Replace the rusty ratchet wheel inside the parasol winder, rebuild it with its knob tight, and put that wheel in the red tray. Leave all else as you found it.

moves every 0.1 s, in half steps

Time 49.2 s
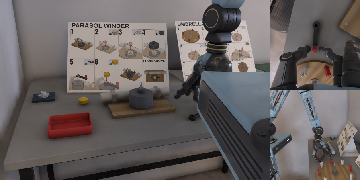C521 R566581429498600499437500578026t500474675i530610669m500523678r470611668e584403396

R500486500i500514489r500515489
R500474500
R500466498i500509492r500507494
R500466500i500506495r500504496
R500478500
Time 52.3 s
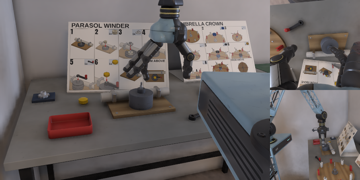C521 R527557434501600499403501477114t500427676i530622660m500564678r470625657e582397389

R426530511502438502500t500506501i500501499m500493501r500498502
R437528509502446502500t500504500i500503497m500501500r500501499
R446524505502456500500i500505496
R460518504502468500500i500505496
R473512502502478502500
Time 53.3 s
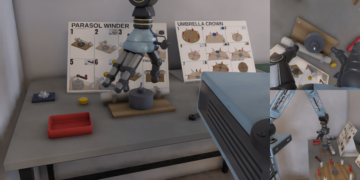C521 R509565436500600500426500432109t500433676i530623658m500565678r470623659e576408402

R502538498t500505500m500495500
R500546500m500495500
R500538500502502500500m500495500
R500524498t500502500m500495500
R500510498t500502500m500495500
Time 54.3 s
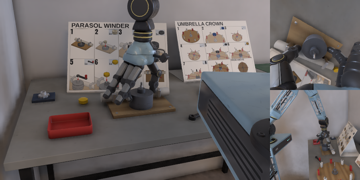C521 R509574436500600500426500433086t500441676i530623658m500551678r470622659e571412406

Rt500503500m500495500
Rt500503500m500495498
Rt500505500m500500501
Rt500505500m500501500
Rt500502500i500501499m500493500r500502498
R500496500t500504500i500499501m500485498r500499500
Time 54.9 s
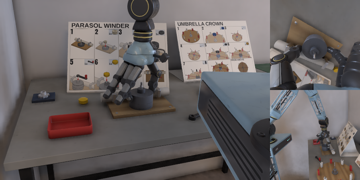C521 R509574436500600500426500433080t500445676i530623659m500549678r470622660e571412406

R500482500t500508500i500494505m500480497r500496504
R502464500t500509500i500491507r500493505
R502446500t500510499i500491507m500482496r500493505
R502438500i500492506r500492506
R502436500i500492505r500492505
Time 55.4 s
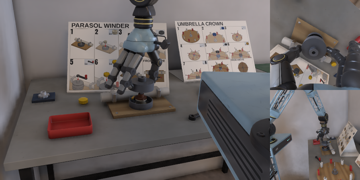C521 R509563436500600501426500433078t500445676i530612668m500546677r470611668e576407400

R502440498i500493505r500493505
R506456483i500494504m500484497r500496502
R510474461i500495503r500497502
R517496438i500499500r500499500
R523516423i500499500r500497501
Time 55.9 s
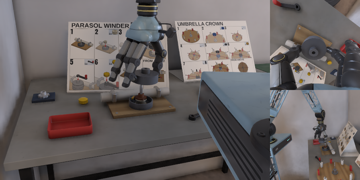C521 R512556427500600501426500433078t500445676i530604672m500546677r470604672e579399391

R524544425498498500500i500498501
R520566437i500495502r500496502
R518580446r500495503
R515578448i500496502r500495502
R514570456i500495502
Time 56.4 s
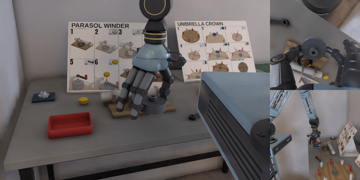C521 R517574411500600500426500433078t500445676i530599675m500546677r470597675e570402393

R509560467
R506546481r500498501
R504532491t500508500m500488498
R503516497t500503500i500501500m500496500r500499500
R500506498t500499500m500500501r500501499
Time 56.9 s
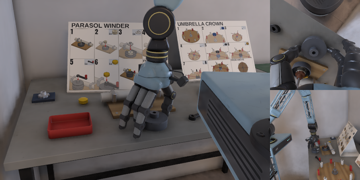C521 R518583407500600500426500433079t500445676i530595676m500547677r470595676e560406396

Rm500500501
R500500500t500499500m500500501
Rt500499500
Rt500497500m500502500
Rt500493500i500510495m500508500r500510496
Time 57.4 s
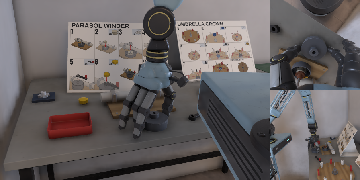C521 R518583407500600500426500433084t500442676i530596676m500549678r470597675e560406396

Rt500490500i500517490m500514500r500518490
R500498500t500492500i500516490m500511500r500519488
R500490500t500497500i500516489r500515490
R500480500i500513490r500512491
R502470500t500503500i500510492
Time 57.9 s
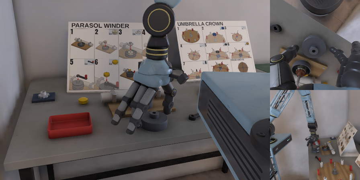C521 R518580407500600500426500433104t500434676i530620661m500561678r470622659e562405395

R502466500i500506495m500499500r500504496
R500470500t500505500m500495500
R499478504t500508500m500492500
R497482512t500511500m500489500
R494484519t500509500m500489499
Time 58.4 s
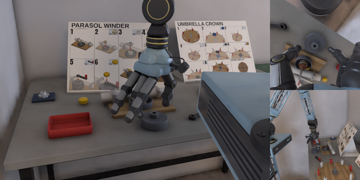C521 R518574409500600500426500433085t500443676i530625657m500552678r470624657e568402392

R492486527500498500500t500507500m500488494
R491486533t500506500m500489489
R491486535t500507497m500489485
R490484537t500509492m500490488
R488484536500498500500t500510487m500491493
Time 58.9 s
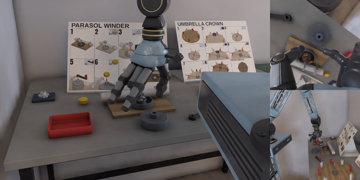C521 R515570417500600500427500432055t500455671i530625657m500533661r470624657e572402394

R488484538t500510484m500497497
R490484539500498500500t500510488m500497499
R488484538t500508494m500498500
R490486537500498500500t500503502m500498500
R491488533t500496507i500497502m500495499r500497503
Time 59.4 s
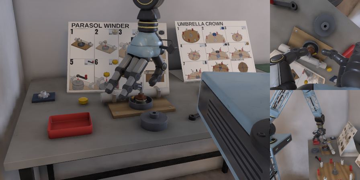C521 R512566427500600500428500430038t500467659i530625657m500529660r470624657e575404397

R491488531t500495502i500499500m500499500r500501500
R492488527502498500500t500500498i500501499
R493490525t500503496r500501499
R493490521
R494492519t500502499m500501500r500501499
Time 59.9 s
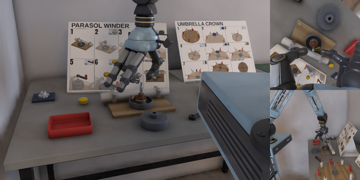C521 R510563434500600500429500430038t500466658i530625656m500528660r470623659e577405399

R497494516t500503500r500503497
R497494512r500503497
R496496509500498500500
hold
hold
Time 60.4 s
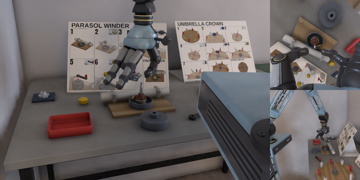C521 R509562436500600500430500429036t500469658i530625657m500528660r470622659e577406400

hold
hold
R502518500t500501500m500498500r500502498
R500540500t500505500m500495500
R500558500
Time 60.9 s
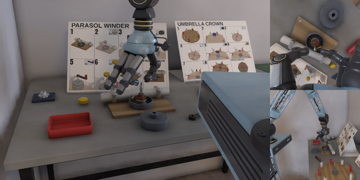C521 R509568436500600500430500429031t500471658i530625657m500526660r470622660e576408402

R500562498m500496500
R500554498t500500499m500500501
R500544498t500500499i500498502m500497499r500502498
R500526500i500500501m500499500r500503497e496516518
Rt500503500m500495500e504508509
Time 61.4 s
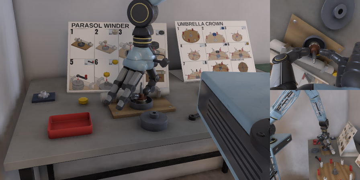C521 R509579436500600500430500429025t500473657i530625657m500522659r470621661e571415409

Rt500504501
R500502500t500504501m500496501
Rt500504501m500496501
Rm500496501
Rt500504500m500501500
Rt500499500m500499500
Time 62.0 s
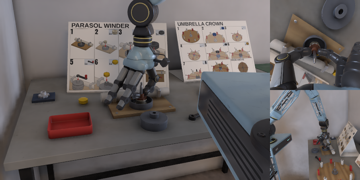C521 R510578436500600500430500429016t500478658i530623658m500518660r470621661e571415409

Rt500501499i500500499m500497499r500503497
Rt500502499i500497503m500493498r500499500
R500500500t500503498i500493506m500492497r500495504
R500484500i500492506m500493497r500494505
R502466500t500504499i500491507r500495504
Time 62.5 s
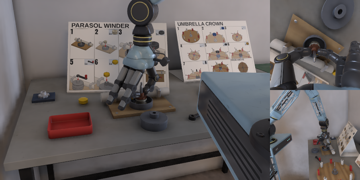C521 R509577436500600500430500429014t500478657i530615665m500516659r470613667e571415408

R502446500i500493505r500496502
R502438500i500493504m500493497r500497502
R500436500t500504498i500496502m500493497r500497502
R497442497t500503499i500495503m500495499r500494503
R483458486498500502500t500503500i500493504r500496503
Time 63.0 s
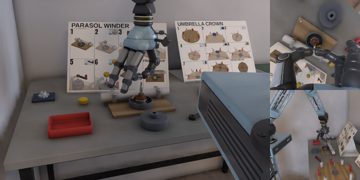C521 R509561436500600501430500429002t500483656i530606671m500508656r470605672e578407401

R479478485t500498502i500499500m500504504r500503498
Rt500501502i500520485m500502504r500520485
Rt500504502m500498503
Rt500501501i500515489m500503501
R502500500t500497500i500506495m500508500r500505495
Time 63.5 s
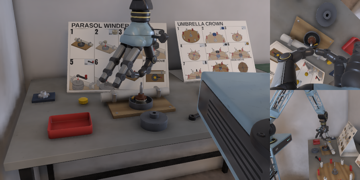C521 R507560434499600500430499429002t500485658i530623658m500511660r470624658e578406399

R503500503t500492500m500512500
R507500506t500491500m500510500r500501499
R511502506
R511504506
R509508506500500498500
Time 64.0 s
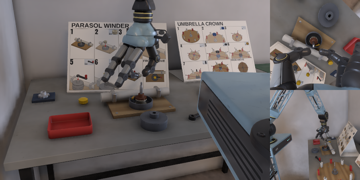C521 R509560436499600500430499429023t500476658i530625657m500522660r470625657e579406400

R507508506
R503508503
hold
hold
hold
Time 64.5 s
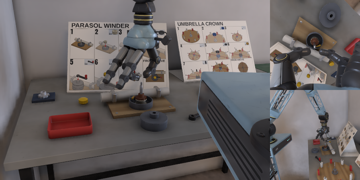C521 R509562436500600500430500429024t500475658i530625657m500522660r470625657e578407401

R502512500
R502528500
R500542500
R498546500
R500548500502500500500
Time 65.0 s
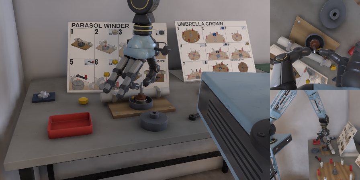C521 R509571436500600500430500429024t500475658i530625657m500522660r470625657e575411405

R500548500
R500540500
R500528500t500504500m500498500
R500516500t500507500m500495500
R500506498t500506500m500495500
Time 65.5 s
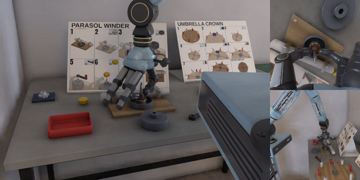C521 R509578436500600500429500429017t500479658i530625657m500519660r470625657e571415409

Rt500501500m500495500
Rt500499500m500499500
Rt500500499i500498502m500497499r500497502
R500504500t500503498i500493506m500495497r500493506
Rt500504498m500494497r500493506
Ri500492506r500492506
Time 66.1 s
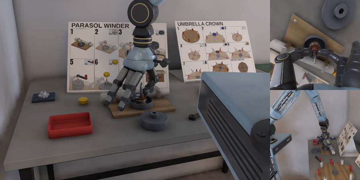C521 R509579436500600500430500429014t500480657i530619662m500517659r470618662e571415409

Ri500492506m500494498r500492506
Ri500492506r500492506
R500500500i500492505r500492505
R500488500t500504499i500492505r500492505
R502472500i500492505r500492505
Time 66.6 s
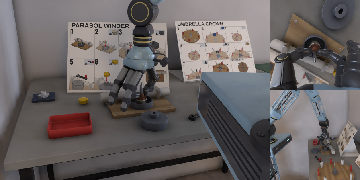C521 R509577437500600500429500429014t500480657i530606671m500517659r470606671e571415408

R502458498i500492505m500493498r500492505
R500454498
R500454500
R500454500
R500454500t500505498i500499500m500493496
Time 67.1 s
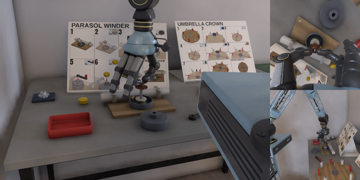C521 R509567436500600501430500429011t500480657i530600675m500515659r470599675e576408402

R497456497m500494497
R479466485498500502500t500505498i500499500
R456478468498498502500i500497501
R435498451498496502500m500493497
R417510439495496503500t500505498i500497501
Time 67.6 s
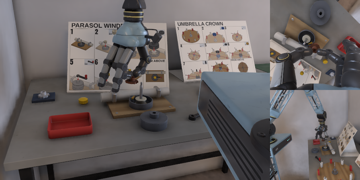C521 R499560429499600499431499428011t500481657i530596676m500515660r470599675e574405399

R411524436495496503500
R411530438497496503500
R413534438497494505500
R415534437495494505500
R415536439
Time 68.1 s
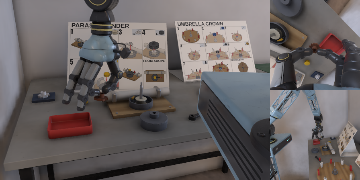C521 R476568412496600495434494425011t500481658i530595676m500515660r470599675e557413402

R413534438497496503500
R421532440497496503500
R433528451497496505500
R449522462
R465516474499498504500
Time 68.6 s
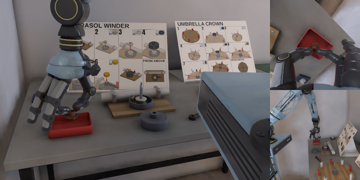C521 R458576399494600493436491424011t500481658i530595676m500515660r470599675e540421402

R483508486500498502500
hold
hold
hold
hold
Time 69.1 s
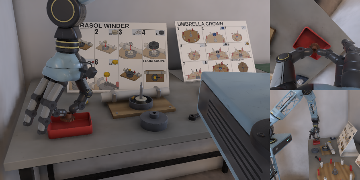C521 R456577398494600493437490423011t500481658i530595676m500515660r470599675e538422402

R499502496
R499504494
R499506494
R500508498
R502510500
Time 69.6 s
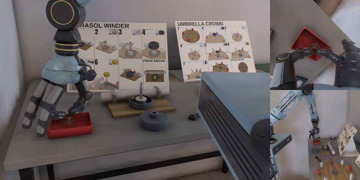C521 R456578397494600493437490423011t500481658i530595676m500515660r470599675e537423402

R502512500
R500512498
R500510498
R500510500
R500510500
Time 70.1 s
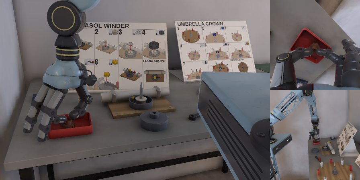C521 R456582397494600493437490423011t500481658i530595676m500515660r470599675e536424402

R500510500
R500510500
R502510500
R500512500
R500512500
